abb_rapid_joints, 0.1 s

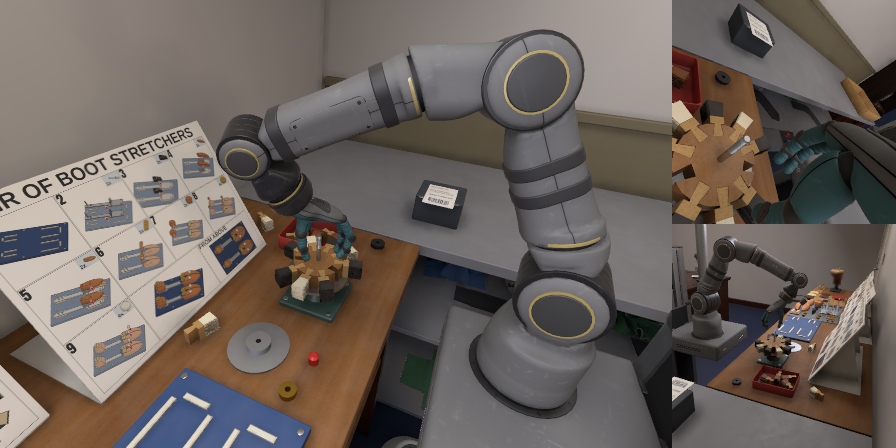R joints 8 20 22 96 -22 100 157, 390 0 140, -1 1 -100, -75 -66 1, 41, tips 13 13 104, 20 67 105, 6 67 106. Torso joints 472. Base. Camera 209 430 486, 30 -80 -53, -92 -38 6
MoveAbsJ [7.7,20.1,22.2,96.4,-22.3,99.8,157.3], vmax, fine, tool0;
g_MoveTo 41.5;
Set_thumb [13.0,12.7,104.5];
Set_index [20.3,66.8,105.5];
Set_middle [5.9,66.8,105.8];
Set_torso [472.3];
Set_base [0.0,0.0,0.0];

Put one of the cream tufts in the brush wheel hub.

MoveAbsJ [9.5,20.4,22.1,90.7,-32.9,98.6,137.9], vmax, fine, tool0;
g_MoveTo 59.8;
Set_thumb [13.0,3.2,104.4];
Set_index [20.3,75.7,105.4];
Set_middle [5.9,75.7,105.7];
Set_base [-0.1,0.0,0.0];
